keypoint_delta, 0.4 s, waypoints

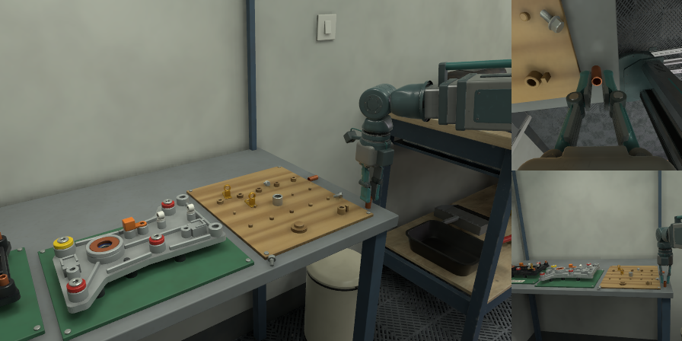R 269 435 885, 0 100 1, 89 0 45, 13. Base. Camera 464, -1 38 92, 100 1 0

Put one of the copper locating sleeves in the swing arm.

R487459494512499505490499493 B500500500
